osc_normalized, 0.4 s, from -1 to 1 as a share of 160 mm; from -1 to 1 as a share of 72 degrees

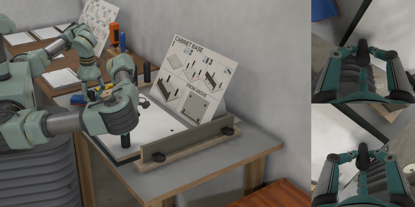R 415 -79 95, 0 0 -100, -92 -40 0, 27, tips 0 -22 146, 18 11 146, -19 11 146. L 316 204 95, 0 0 -100, 100 -5 0, 30, tips 0 22 148, 21 -11 148, -20 -12 148. Base. Camera 286 -1339 858, 17 87 -47, 98 -20 -3

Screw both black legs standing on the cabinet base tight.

[0.000, 0.000, 0.000, 0.000, 0.000, 0.000, 0.83, 0.000, 0.000, 0.000, 0.000, 0.000, 0.000, 0.000, 0.000, 0.000, 0.002, -0.001, 0.002, 0.000, 0.000, 0.000, 0.83, 0.000, -0.062, -0.048, -0.093, 0.048, -0.064, 0.081, 0.050, -0.059, 0.000, 0.000, 0.000]
